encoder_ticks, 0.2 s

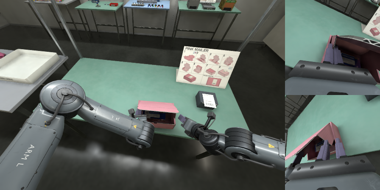R joints 109 54 -130 128 -23 -40 -22, 526 -177 161, 73 25 -64, -9 -89 -45, 22. L joints 98 6 -125 108 -82 -62 38, 557 75 131, 89 8 -45, 15 -98 12, 5. Torso joints 385. Base. Head 8 52. Camera 234 10 711, 61 8 -79, 14 -99 0
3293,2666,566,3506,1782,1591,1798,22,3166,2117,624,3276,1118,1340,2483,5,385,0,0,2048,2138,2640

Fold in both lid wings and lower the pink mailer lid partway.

3223,2771,682,3452,1761,1810,1851,34,3167,2116,624,3275,1116,1338,2484,0,384,0,0,2048,2138,2640
